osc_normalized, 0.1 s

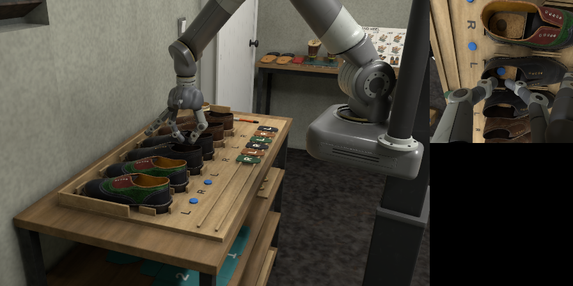R 571 112 138, 0 0 -100, 97 23 0, 14, tips 0 -20 176, 30 124 158, 0 17 178, -30 124 157. Base. Camera -135 1151 641, 46 -80 -39, -86 -50 2

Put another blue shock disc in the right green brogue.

[-0.041, 0.020, 0.036, 0.001, 0.000, 0.158, 0.82, 0.000, 0.000, 0.000, 0.000, 0.000, 0.000, 0.000, 0.000, 0.000, 0.000, 0.000, 0.000, 0.000, 0.000, 0.000]
